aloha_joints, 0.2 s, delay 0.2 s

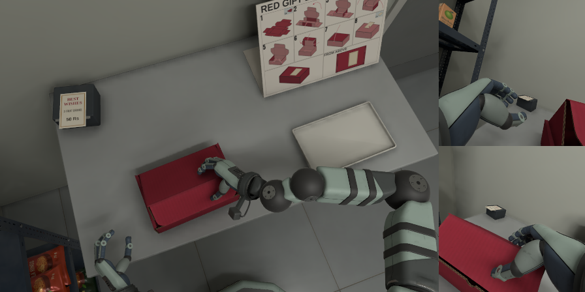R joints 72 45 108 119 46 38 -31, 520 -39 161, 13 58 -81, 99 -2 15, 60, tips 13 1 105, 18 72 106, 3 74 105, -10 82 102. L joints 13 57 117 127 -62 24 -93, 491 209 149, 80 -55 -25, -60 -68 -41, 30, tips 13 -18 104, 18 -60 105, 3 -60 106, -11 -61 102. Torso joints 781. Base. Camera 303 48 1038, 31 -17 -93, -43 -90 2
[0.225, 1.000, 2.034, 2.217, -1.086, 0.424, -1.625, 0.37, 0.013, -0.018, 0.104, 0.018, -0.060, 0.105, 0.003, -0.060, 0.106, -0.011, -0.061, 0.102, 1.250, 0.791, 1.884, 2.073, 0.802, 0.659, -0.539, 0.74, 0.013, 0.001, 0.105, 0.018, 0.072, 0.106, 0.003, 0.074, 0.105, -0.010, 0.082, 0.102, 0.781, 0.000, 0.000, 0.000]

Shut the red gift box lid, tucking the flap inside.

[0.227, 0.999, 2.034, 2.215, -1.084, 0.426, -1.623, 0.37, 0.012, -0.018, 0.104, 0.018, -0.060, 0.105, 0.003, -0.061, 0.106, -0.011, -0.060, 0.102, 1.167, 0.827, 1.843, 2.108, 0.538, 0.758, -0.785, 0.47, 0.012, 0.011, 0.105, 0.018, 0.071, 0.106, 0.003, 0.072, 0.105, -0.010, 0.080, 0.102, 0.781, 0.000, 0.000, 0.000]
